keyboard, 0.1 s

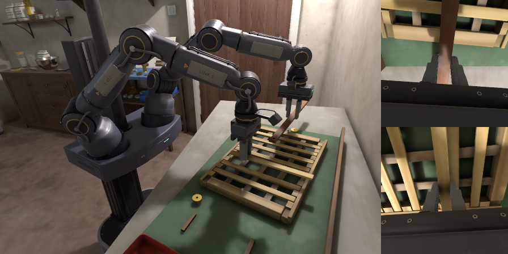R 139 427 613, 0 100 0, -61 0 -80, 19. L 362 404 819, 0 100 0, -79 0 61, 21. Base. Camera 506, -4 46 89, 100 9 0

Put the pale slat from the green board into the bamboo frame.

R> d1 f6 w4 x10 L> x12
